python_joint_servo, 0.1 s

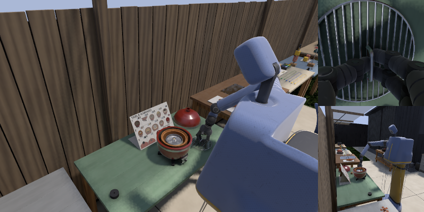R joints 77 72 -119 107 -39 -20 112, 587 -533 34, 20 2 -98, 97 9 20, 0, tips 0 -8 175, 15 8 177, -15 7 177. Torso joints 856. Base. Camera -162 720 1211, 62 -59 -51, -68 -74 3
arm.servo_j([1.339, 1.262, -2.079, 1.872, -0.683, -0.357, 1.948])
arm.gripper.move(0.000)
arm.move_thumb(0.000, -0.008, 0.175)
arm.move_index(0.015, 0.008, 0.177)
arm.move_middle(-0.015, 0.007, 0.177)
torso.move(0.856)
base.move(0.000, 0.000, 0.000)

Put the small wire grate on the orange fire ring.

arm.servo_j([1.371, 1.292, -2.054, 1.911, -0.741, -0.356, 1.963])
arm.move_thumb(0.000, -0.004, 0.173)
arm.move_index(0.015, 0.005, 0.176)
arm.move_middle(-0.015, 0.004, 0.176)
